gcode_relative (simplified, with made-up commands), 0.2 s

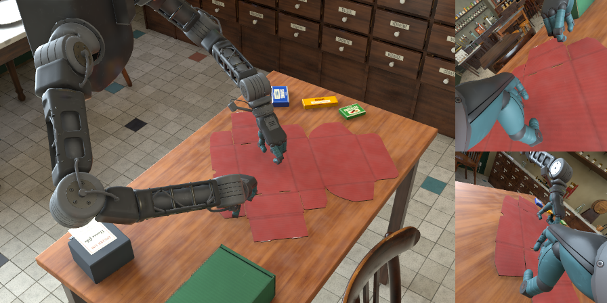R 423 -201 837, 3 15 -99, 17 97 15, 28, tips 17 18 106, 16 77 107, 6 44 74, -10 40 66. L 481 12 826, 0 1 -100, -64 77 1, 28, tips 17 -18 106, 16 -77 107, 6 -44 74, -10 -40 66. Base. Camera 597 -1230 1914, -15 75 -65, 99 16 -5

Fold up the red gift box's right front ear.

T1 G91 G1 X-0.4 Y0.7 Z-4.5 A0.0 B0.0 C0.0 S27.9
T2 G91 G1 X0.0 Y0.3 Z-5.6 A0.0 B0.0 C0.0 S28.0
